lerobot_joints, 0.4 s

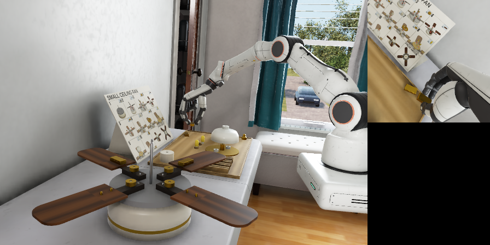R joints 55 54 58 22 64 -95, 600 -545 70, 0 1 -100, 100 7 0, 18, tips 22 48 176, 33 87 177, 9 87 177, -14 59 83, -31 58 75. Torso joints 417. Base. Camera 497 1046 432, 9 -97 -23, -99 -10 5
{"j1.pos": 54.7, "j2.pos": 53.6, "j3.pos": 57.8, "j4.pos": 22.3, "j5.pos": 63.8, "j6.pos": -95.5, "grip.pos": 13, "thumb_x.pos": 21.6, "thumb_y.pos": 47.8, "thumb_z.pos": 175.9, "index_x.pos": 33.4, "index_y.pos": 87.2, "index_z.pos": 177.2, "middle_x.pos": 8.8, "middle_y.pos": 87.5, "middle_z.pos": 177.0, "ring_x.pos": -14.3, "ring_y.pos": 59.3, "ring_z.pos": 83.1, "little_x.pos": -30.9, "little_y.pos": 57.9, "little_z.pos": 75.2, "t1.pos": 416.7, "forward.pos": 0.0, "left.pos": 0.0, "turn_left.pos": 0.0}

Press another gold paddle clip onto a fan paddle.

{"j1.pos": 54.7, "j2.pos": 53.2, "j3.pos": 57.3, "j4.pos": 21.4, "j5.pos": 64.7, "j6.pos": -94.9, "grip.pos": 12, "thumb_x.pos": 21.7, "thumb_y.pos": 49.0, "thumb_z.pos": 175.2, "index_x.pos": 33.3, "index_y.pos": 86.5, "index_z.pos": 176.9, "middle_x.pos": 8.7, "middle_y.pos": 86.8, "middle_z.pos": 176.3, "ring_x.pos": -14.4, "ring_y.pos": 59.4, "ring_z.pos": 83.1, "little_x.pos": -29.7, "little_y.pos": 57.5, "little_z.pos": 74.8, "t1.pos": 416.6, "forward.pos": 0.0, "left.pos": 0.0, "turn_left.pos": 0.0}
